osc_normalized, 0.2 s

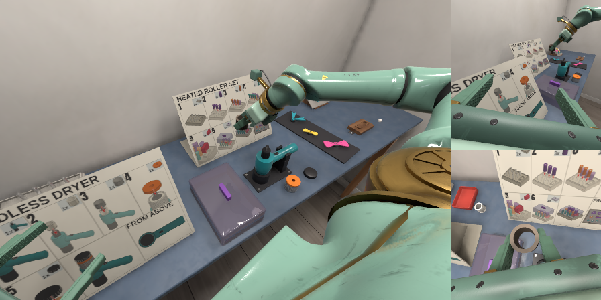R 446 -409 254, 61 13 -78, 22 -98 0, 41. L 349 83 291, 51 -85 -13, -85 -48 -23, 110. Base. Camera 99 -52 625, 54 -45 -71, -64 -77 0

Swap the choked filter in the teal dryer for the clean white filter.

[0.000, 0.000, 0.000, 0.000, 0.000, 0.000, 0.98, 0.000, 0.000, 0.000, 0.000, 0.000, 0.000, -1.00, -0.006, -0.069, 0.183]
